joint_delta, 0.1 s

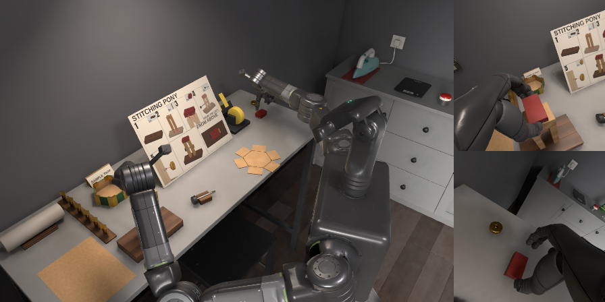R joints 78 68 -72 37 47 -77 87, 395 -812 64, 13 -5 -99, -37 -93 0, 66, tips 15 6 125, 23 87 125, 7 87 126, -10 40 66, -22 39 60. L joints 74 22 -41 87 66 -80 32, 562 33 247, -3 -41 -91, -91 39 -14, 47, tips 15 -16 124, 24 -78 126, 6 -78 125, -10 -43 56, -22 -42 51. Torso joints 359. Base. Camera 83 727 1000, 24 -75 -61, -95 -31 0

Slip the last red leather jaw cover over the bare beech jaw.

R501497500495499502497501t500500500i500500500m500500500r500500500l500500500 L487512497492500513477485t501480496i499509499m500510497r500500500l500500500 B500500500
